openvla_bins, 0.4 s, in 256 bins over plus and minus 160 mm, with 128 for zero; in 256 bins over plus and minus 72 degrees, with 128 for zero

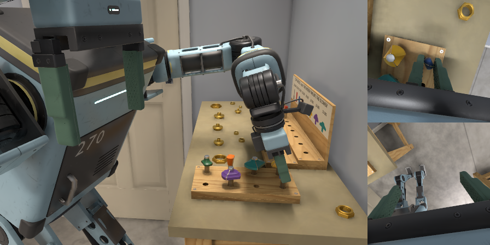R -85 -10 320, 4 94 33, -38 32 -87, 110. L 229 117 657, 34 90 28, -13 34 -93, 19. Base. Camera 396, -4 -94 -33

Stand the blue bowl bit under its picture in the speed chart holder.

128 128 128 128 128 128 255 129 90 122 128 128 128 1 128 128 128
